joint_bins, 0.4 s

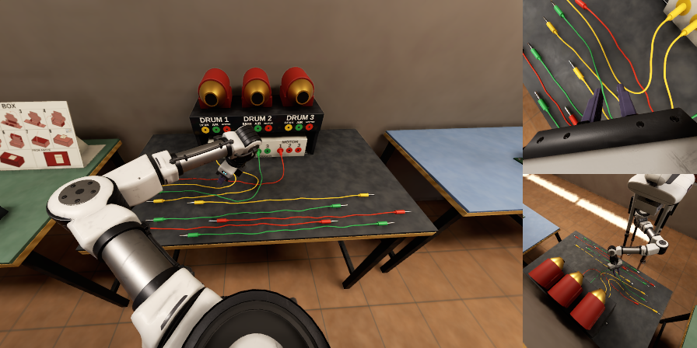R joints -56 97 92 111 -70 -100 -117, 750 106 890, 21 45 -87, 90 -44 -1, 27. Torso joints 585. Base. Head -4 44. Camera 252 -5 1381, 72 -5 -69, -6 -100 0

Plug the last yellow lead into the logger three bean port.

112 143 144 133 107 129 82 62 128 128 128 128 128 128
